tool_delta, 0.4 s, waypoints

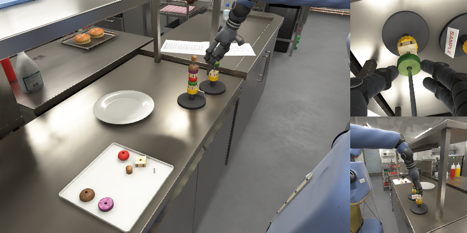R 196 524 1176, -30 94 17, -68 -9 -73, 37, tips 0 -28 180, 15 28 181, -15 35 178. Base. Camera 1552, 1 59 81, 100 -1 0

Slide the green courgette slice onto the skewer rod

R511498529500500500485t500503499i500496499m500500500 B500500500
